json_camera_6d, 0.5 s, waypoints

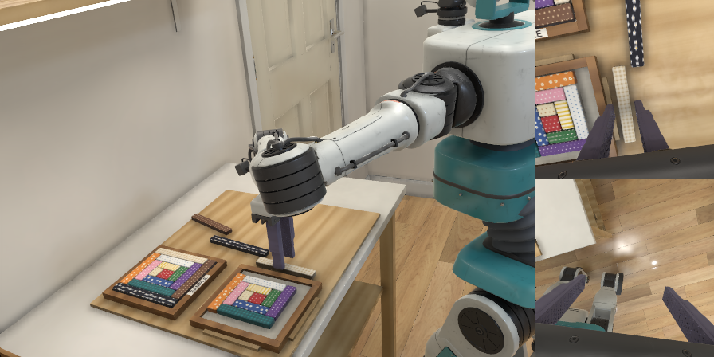R 469 -232 1328, 12 90 43, 80 -34 50, 128. L 34 168 1096, 11 89 44, 51 -43 75, 34. Camera 669, -11 -90 -43
{"right": {"position": [0.469, -0.232, 1.328], "rotation": [-0.591, -0.286, 0.754, 0.798, -0.341, 0.497], "gripper": 0.128}, "left": {"position": [0.034, 0.168, 1.096], "rotation": [-0.856, -0.141, 0.498, 0.506, -0.427, 0.749], "gripper": 0.034}}

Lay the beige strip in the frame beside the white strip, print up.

{"right": {"position": [0.469, -0.232, 1.328], "rotation": [-0.591, -0.286, 0.754, 0.798, -0.341, 0.497], "gripper": 0.128}, "left": {"position": [0.035, 0.178, 1.101], "rotation": [-0.854, -0.133, 0.503, 0.507, -0.428, 0.748], "gripper": 0.034}}
